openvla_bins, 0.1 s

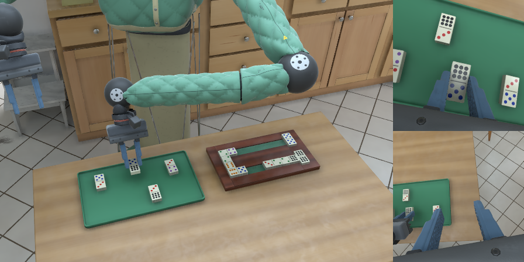R -414 -61 1053, 22 96 17, -91 27 -32, 47. L -186 93 1254, 15 96 23, -95 20 -24, 27. Camera 1809, 1 -76 -65

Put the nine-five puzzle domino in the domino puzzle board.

128 128 128 128 128 128 108 144 119 128 127 142 139 43
